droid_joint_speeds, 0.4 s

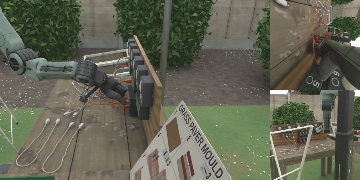R joints 66 38 62 50 -84 -148, 517 -573 134, 62 -49 -62, 48 85 -20, 2, tips 23 41 128, 25 70 131, 8 54 75, -14 52 67. Torso joints 659. Base. Camera -85 -1376 613, 58 72 -38, 79 -62 3

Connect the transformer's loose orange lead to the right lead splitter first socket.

[-0.03, 0.08, -0.16, 0.02, 0.13, -0.02, 1.00, 0.000, 0.000, 0.000, 0.000, 0.000, 0.000, 0.000, 0.000, 0.000, 0.000, 0.000, 0.000, 0.000, 0.000, 0.000, 0.000]
